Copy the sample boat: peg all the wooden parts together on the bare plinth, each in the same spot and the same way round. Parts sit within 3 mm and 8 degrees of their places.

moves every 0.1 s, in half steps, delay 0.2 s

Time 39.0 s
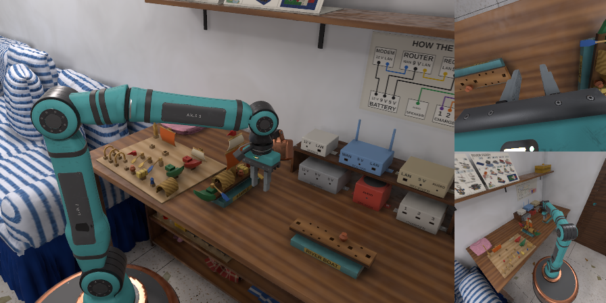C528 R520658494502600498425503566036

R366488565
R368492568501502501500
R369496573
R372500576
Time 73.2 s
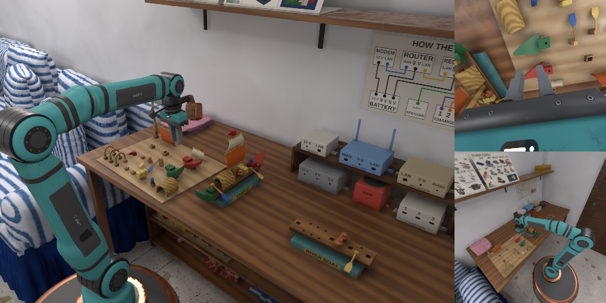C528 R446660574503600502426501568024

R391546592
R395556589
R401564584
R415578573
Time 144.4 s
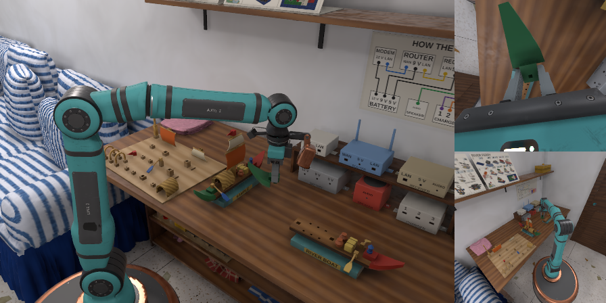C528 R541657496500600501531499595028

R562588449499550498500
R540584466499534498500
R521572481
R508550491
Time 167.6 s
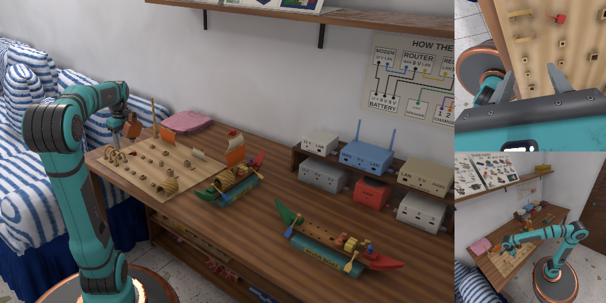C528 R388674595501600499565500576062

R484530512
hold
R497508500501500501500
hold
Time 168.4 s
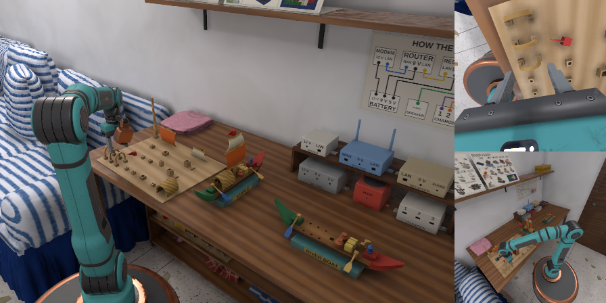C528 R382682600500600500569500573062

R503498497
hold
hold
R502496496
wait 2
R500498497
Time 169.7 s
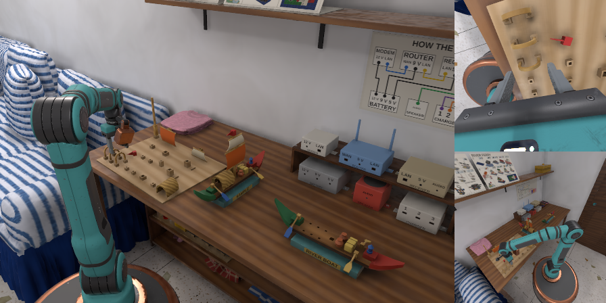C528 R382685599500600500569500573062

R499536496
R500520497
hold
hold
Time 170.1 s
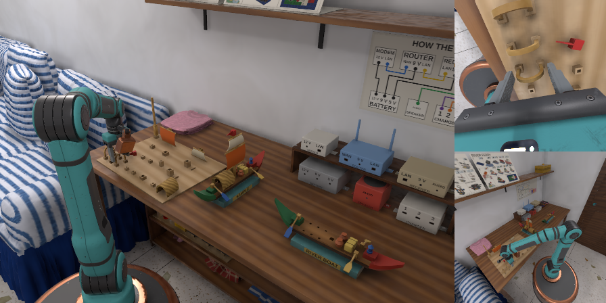C528 R382694599500600500569500573062

hold
R499498499500500500460
R499498499500500500460
R500498497500500500460
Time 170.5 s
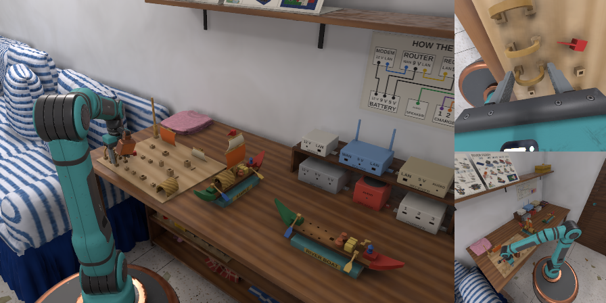C528 R382695599500600500569500573059

R500498497500500500490
R500498497500500500490
R500498497500500500490
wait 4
R500482497
R503464497
R514448489
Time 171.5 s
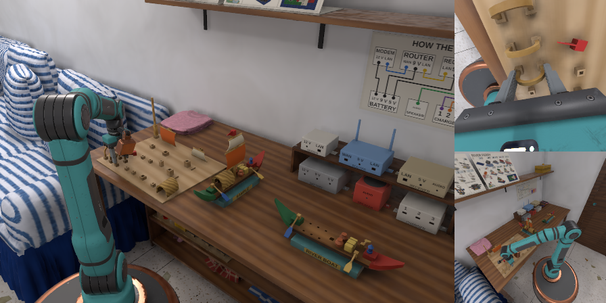C528 R382695599500600500569500573049

R530444477
R559446455
R583450436
R600458420501500499500
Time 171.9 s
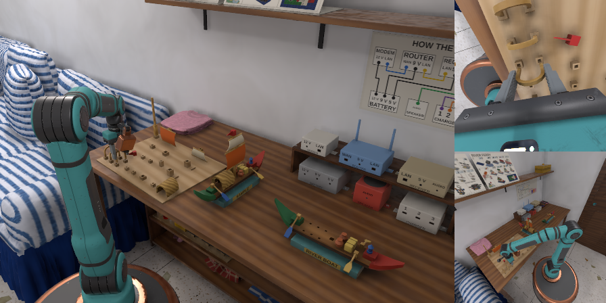C528 R385687597500600500569500573049

R607464413
R608468407
R608468405
R607466403499498499500
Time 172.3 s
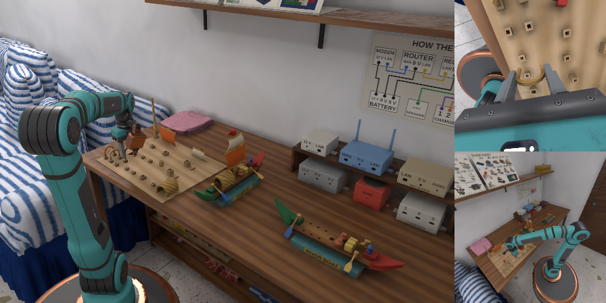C528 R400681585499600501568500573049

R605466402
R604464401
R603464400
R603462400
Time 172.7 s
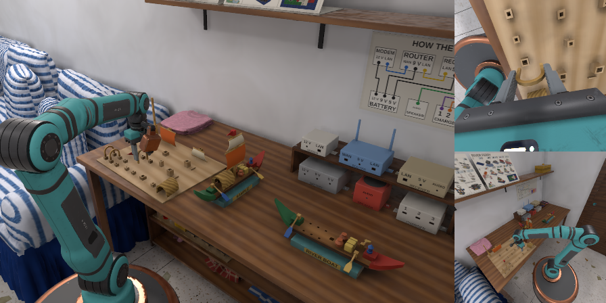C528 R417676570499600501568500573049

R604464400
R604464400
R604464400
R605466401
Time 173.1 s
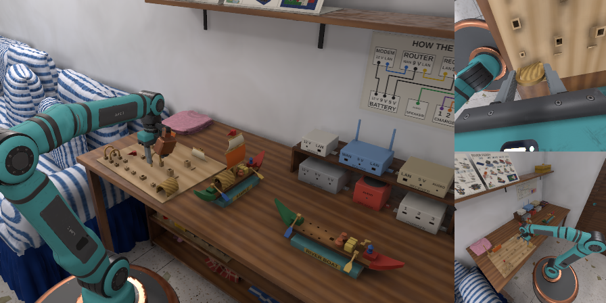C528 R434670554499600501568500574049

R609468403
R610472404499498499500
R613474407
R616478411
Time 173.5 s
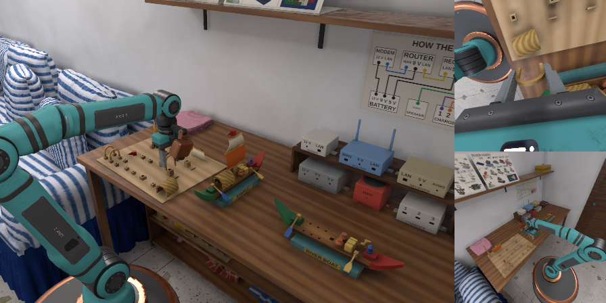C528 R451665539499600501568500574049

R619482411
R622486415
R624488416
R625492420
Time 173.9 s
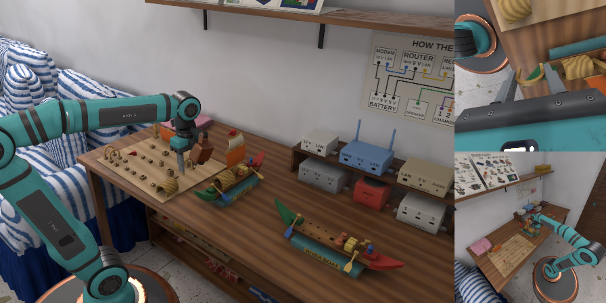C528 R469662525499600501567500574049

R627496423497498497500
R630500426
R631504428
R633506430
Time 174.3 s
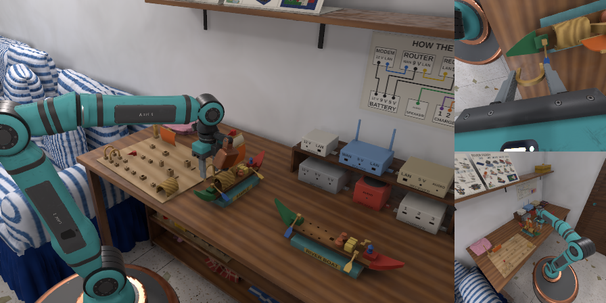C528 R489661513499600501567500574049

R633508433
R633510436
R634510437
R634510437
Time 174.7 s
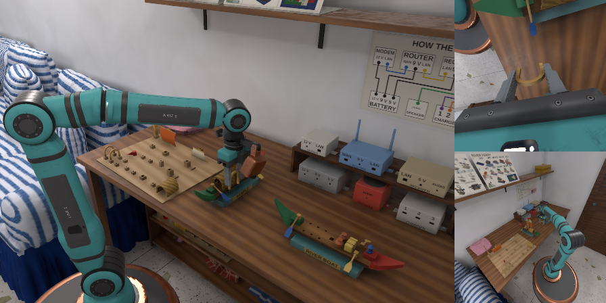C528 R510662502499600501566500575049

R634510437
R634510437501498499500
R631510437
R630510436
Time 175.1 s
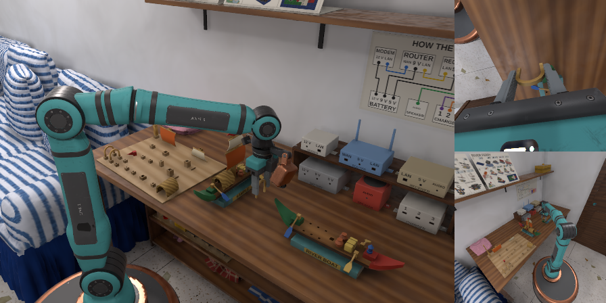C528 R531663492500600501566500575049

R628510434499500498500
R625516431
R620524430
R607540434
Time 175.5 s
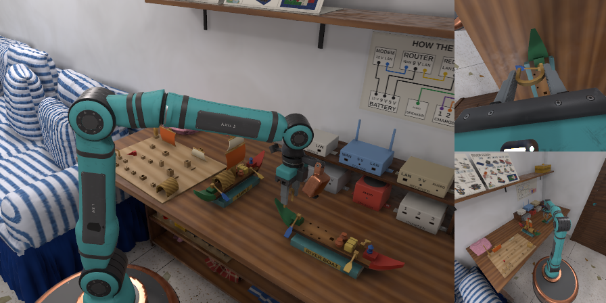C528 R553665482500600501566499575049

R590554442
R562560459
R537560476
R516546488
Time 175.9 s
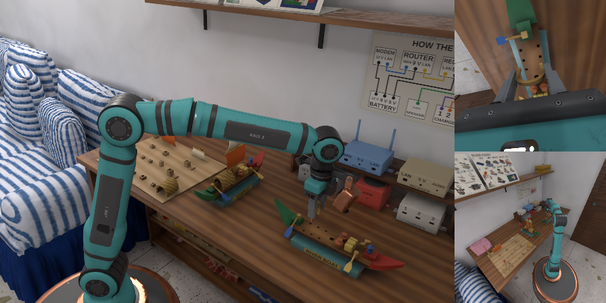C528 R570672472499600501566500575049

R505532496
R500516497
hold
hold
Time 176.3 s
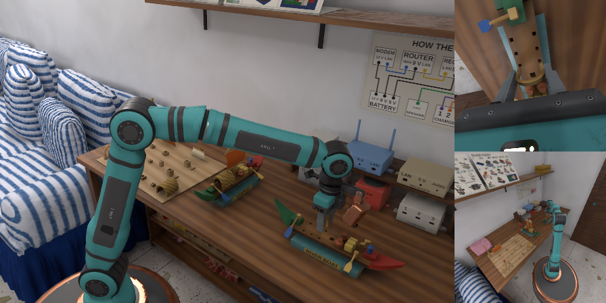C528 R573680470500600501566500575049

R497498500
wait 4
R496496501
R494496502
hold
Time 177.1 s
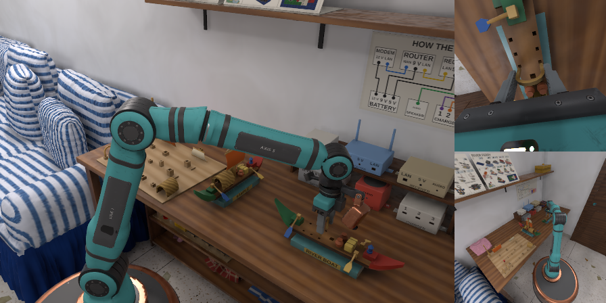C528 R573681470500600501566500575049

hold
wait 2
R499502498499498498500
R499506498
R499510498
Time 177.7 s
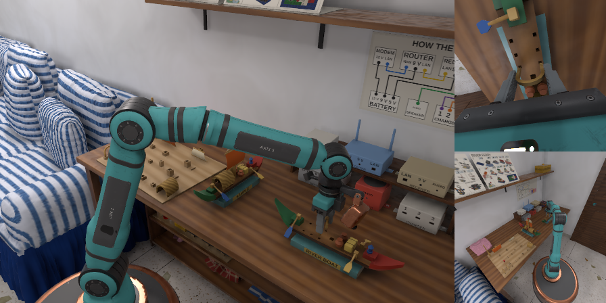C528 R573680470500600501566500575049

R497510500499500498500
R497510500
R497508500
hold
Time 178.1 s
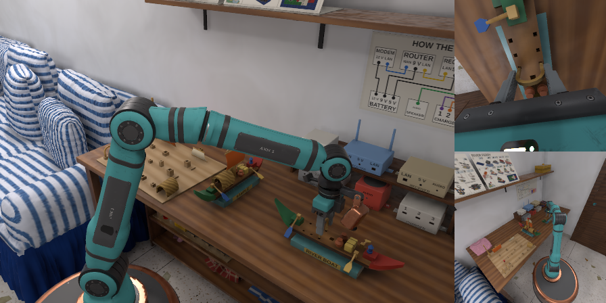C528 R573682470501600500565500576049

R497502500
hold
hold
hold
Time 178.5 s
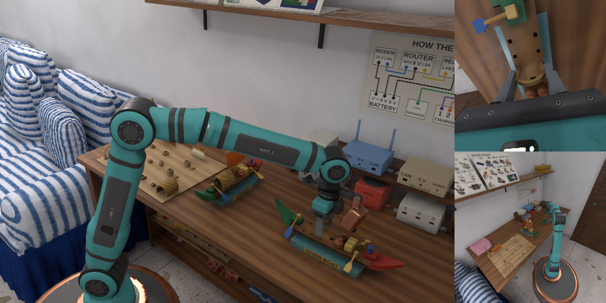C528 R573684470501600500565500576049

R498502501
R498506501
R498512501
R497512500
hold
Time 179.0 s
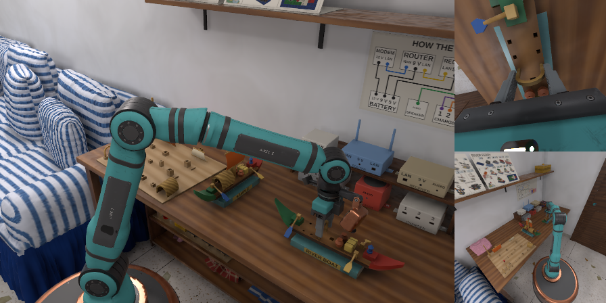C528 R573685470501600500565500576049

hold
hold
R497500500502500499510
R497500500502500499509
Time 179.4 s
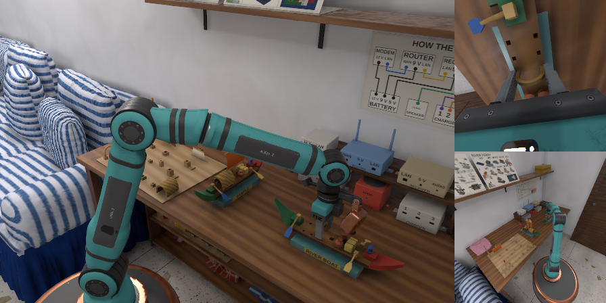C528 R573686470501600500565500576049

hold
R499496498500500500500
hold
hold
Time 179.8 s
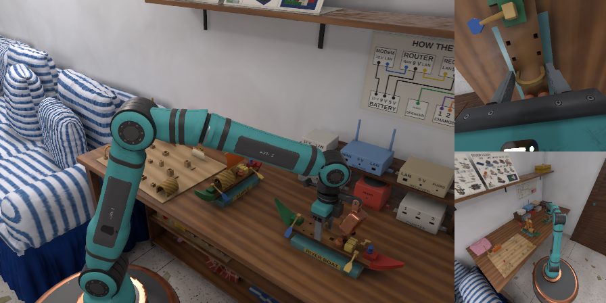C528 R573686470501600500565499576058

hold
hold
R497480500
R497462500
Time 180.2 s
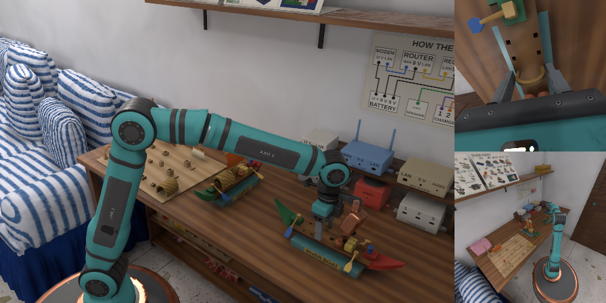C528 R573686470501600500565499576058

R497440500
R494428502
R484428512
R464436523
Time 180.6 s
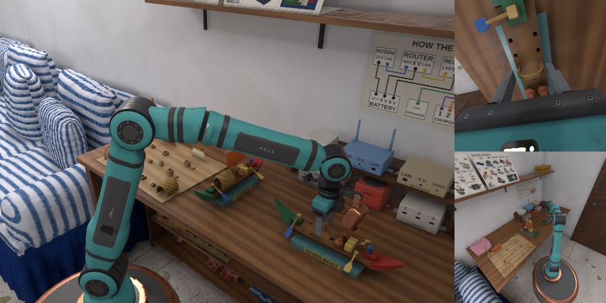C528 R573679470501600500565499576058

R435448541
R407462557
R385476568
R373486570500502500504
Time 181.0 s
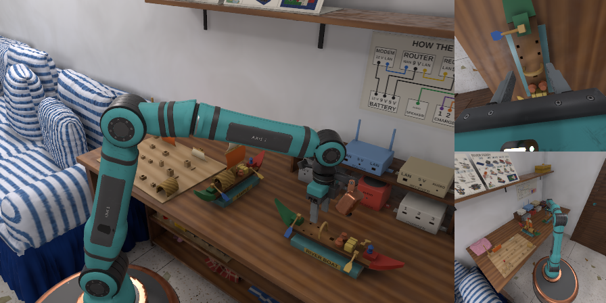C528 R565670475501600500565499576058

R369494572
R366496569
R365498568
R363498565
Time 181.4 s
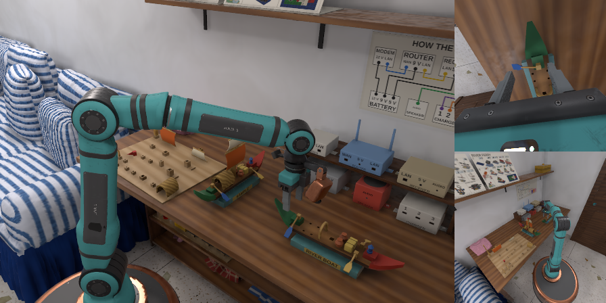C528 R545669487502600500566499575062

R362498564501500501500
R362498564
R363498563
R363498563
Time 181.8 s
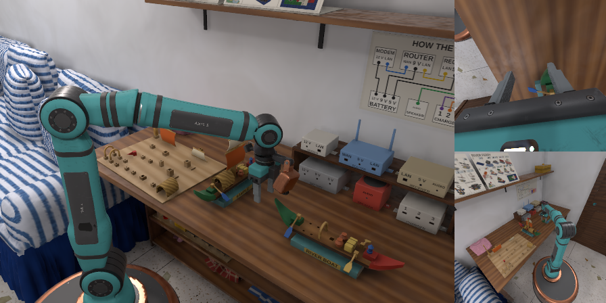C528 R523669497501600500566499575062

R363498566501502501500
R363498566
R364498567
R366498569
